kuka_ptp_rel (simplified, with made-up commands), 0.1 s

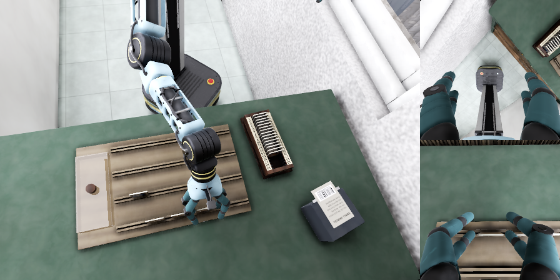R joints 37 47 0 54 25 -66 110, 562 -675 77, 41 -40 -82, -70 -71 0, 53, tips 19 -35 131, 19 35 131, -19 35 131, -19 -35 131. L joints 120 6 -99 65 -61 98 -32, 494 -4 336, 0 0 -100, 0 -100 0, 112, tips 19 66 131, 19 -66 131, -19 -66 131, -19 66 131. Torso joints 678. Base. Camera 556 -771 759, -14 38 -92, 84 54 10

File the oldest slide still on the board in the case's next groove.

R: PTP_REL {A1 -0.23, A2 -0.10, A3 0.05, A4 -0.07, A5 -0.03, A6 0.27, A7 0.05}
R: GRIP(46.4)
R: SET_thumb({thumb_x 0.0, thumb_y 1.6, thumb_z 0.0})
R: SET_index({index_x 0.0, index_y -2.7, index_z 0.0})
R: SET_middle({middle_x 0.0, middle_y -2.3, middle_z 0.0})
R: SET_ring({ring_x 0.0, ring_y 2.3, ring_z 0.0})
